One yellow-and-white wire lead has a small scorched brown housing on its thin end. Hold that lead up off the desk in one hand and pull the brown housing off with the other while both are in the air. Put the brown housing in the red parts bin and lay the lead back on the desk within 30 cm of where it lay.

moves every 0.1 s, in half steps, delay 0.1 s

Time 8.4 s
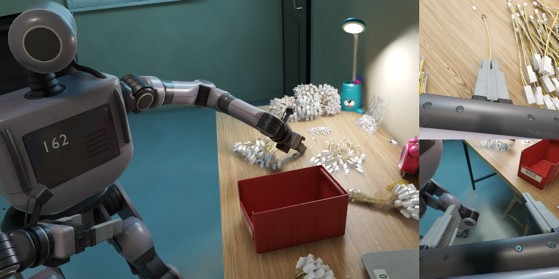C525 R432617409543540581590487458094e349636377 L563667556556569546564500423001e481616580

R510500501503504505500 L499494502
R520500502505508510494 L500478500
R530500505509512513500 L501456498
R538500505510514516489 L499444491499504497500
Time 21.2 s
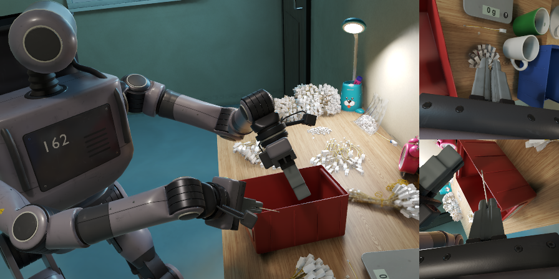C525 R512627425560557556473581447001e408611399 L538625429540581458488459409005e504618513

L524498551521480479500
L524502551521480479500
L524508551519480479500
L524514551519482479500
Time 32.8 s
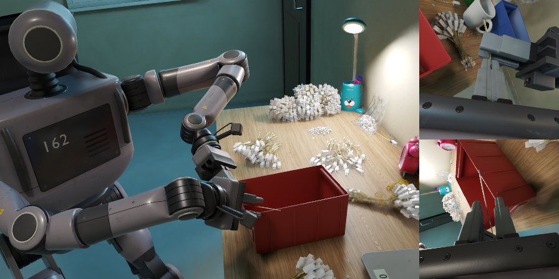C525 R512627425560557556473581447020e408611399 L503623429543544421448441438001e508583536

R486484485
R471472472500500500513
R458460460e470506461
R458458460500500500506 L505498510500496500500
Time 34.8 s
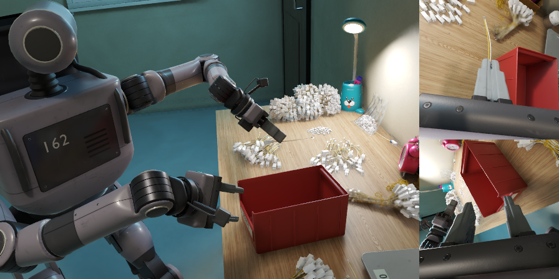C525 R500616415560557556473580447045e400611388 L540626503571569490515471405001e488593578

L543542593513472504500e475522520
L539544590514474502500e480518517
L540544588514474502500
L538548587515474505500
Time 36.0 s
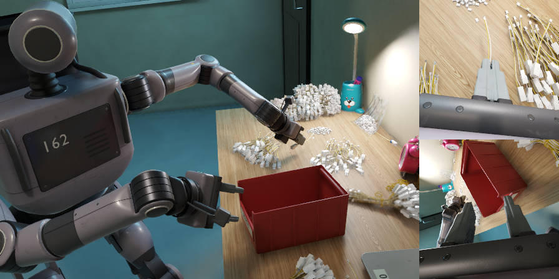C525 R500616415560557556473580447045e400611388 L563660557555570546564500423001e485595581

L498534499
L499514497
hold
L500502500500500500523
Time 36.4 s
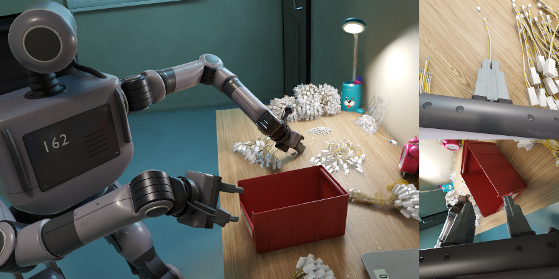C525 R500616415560557556473580447045e400611388 L563666557556569546564499423001e488594578

L500502500
hold
hold
hold
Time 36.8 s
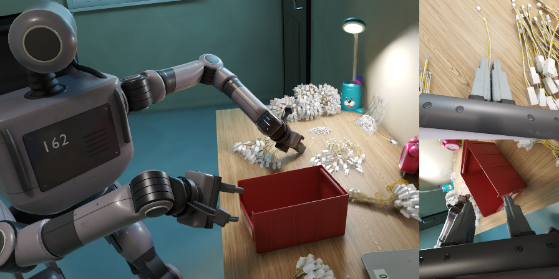C525 R500616415560557556473580447045e400611388 L564666556556569546564499423021e489594578

hold
hold
hold
hold
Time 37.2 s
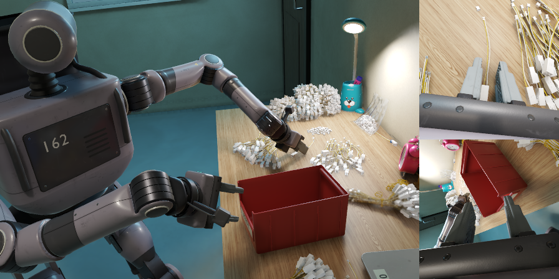C525 R500616415560557556473580447045e400611388 L564666556556569546564499423024e489594578

hold
L497492501
L496478501501500503508
L495460494
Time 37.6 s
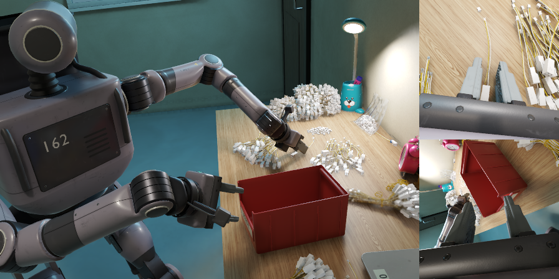C525 R501616415560557556473580447045e400611388 L563665557555569546564500423024e488595578

L494448492500500500528
L490436491
L488430490501500498538
L490440491
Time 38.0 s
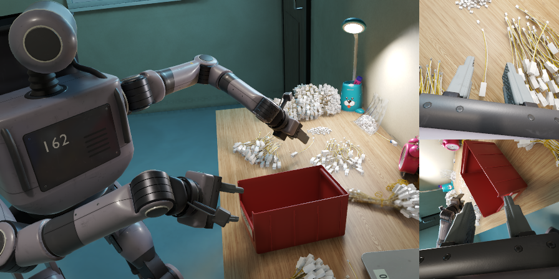C525 R500616415560557556473580447045e400611388 L561652555555570546564500423060e485595582

L495456494
L498478499
hold
hold
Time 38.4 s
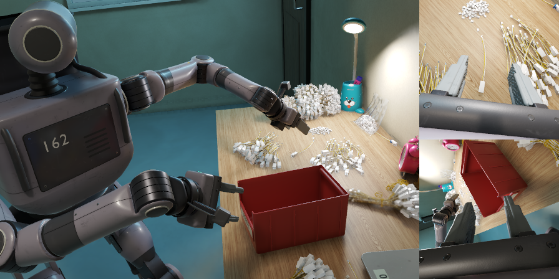C525 R500616415560557556473580447045e400611388 L560644554556569546564500423062e483595583

hold
hold
hold
hold
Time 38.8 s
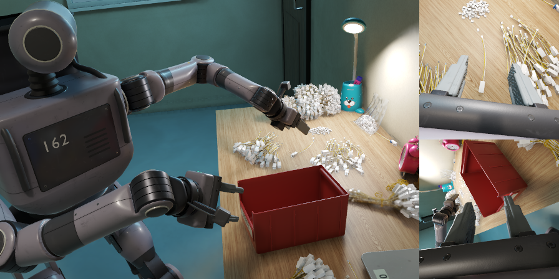C525 R500616415560557556473580447045e400611388 L560645554556569546564500423062e483595583

hold
hold
hold
hold
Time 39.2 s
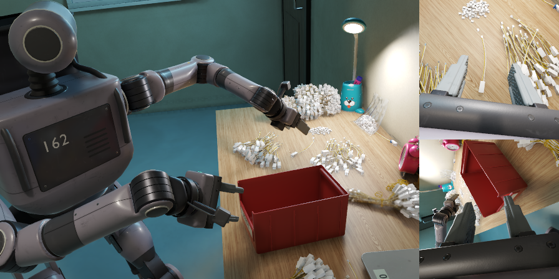C525 R500616415560557556473580447045e400611388 L560645554556569546564500423062e483595583

hold
hold
hold
hold
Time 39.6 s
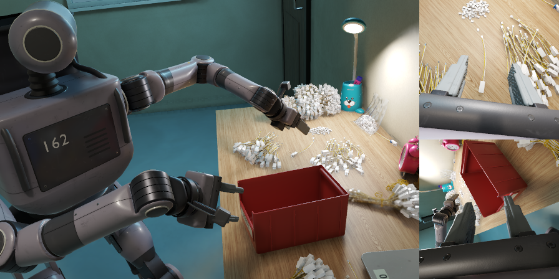C525 R500616415560557556473580447045e400611388 L560645554556569546564500423062e483595583

hold
hold
hold
hold
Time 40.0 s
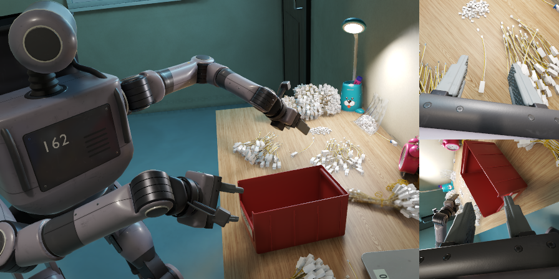C525 R500616415560557556473580447045e400611388 L560645554556569546564500423062e483595583

done
